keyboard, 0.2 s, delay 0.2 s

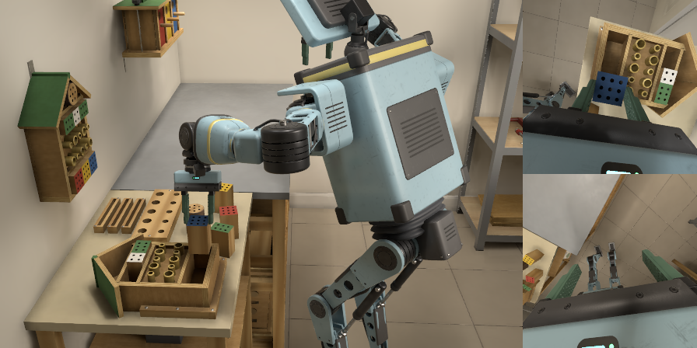R 189 490 1870, 0 100 0, 73 0 68, 110. L -166 709 1164, -1 94 -34, -100 1 6, 50. Base. Camera 1665, -1 45 89, 100 1 0

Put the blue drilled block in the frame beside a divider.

L> f4 x10
